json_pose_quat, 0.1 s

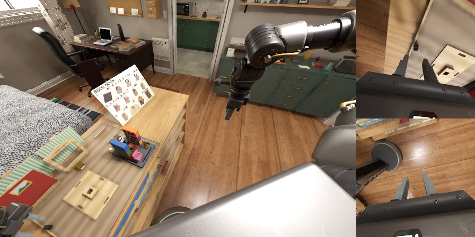R 419 -359 321, 1 0 -100, 76 -65 0, 37. L 301 494 93, -9 -15 -98, 86 -51 0, 37. Base. Head -18 48. Camera 124 -24 718, 64 -21 -74, -31 -95 0
{"right": {"position": [0.419, -0.359, 0.321], "rotation": [0.000, 0.908, 0.420, 0.003], "gripper": 0.037}, "left": {"position": [0.301, 0.494, 0.093], "rotation": [0.044, 0.866, 0.491, -0.078], "gripper": 0.037}, "base": [0.000, 0.000, 0.000], "head": [-0.319, 0.839]}

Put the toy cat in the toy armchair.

{"right": {"position": [0.420, -0.360, 0.321], "rotation": [0.000, 0.908, 0.420, 0.002]}, "left": {"position": [0.301, 0.495, 0.080], "rotation": [0.044, 0.861, 0.501, -0.076]}}
